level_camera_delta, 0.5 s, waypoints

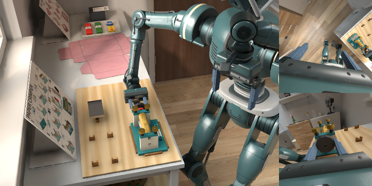R -38 982 1243, 19 8 -98, -98 0 -19, 53. L 238 587 789, 0 100 0, -66 0 75, 110. Base. Camera 1065, -2 58 81, 100 4 0

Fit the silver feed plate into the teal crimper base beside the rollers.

R497500513500500500512 L500500500 B500500500
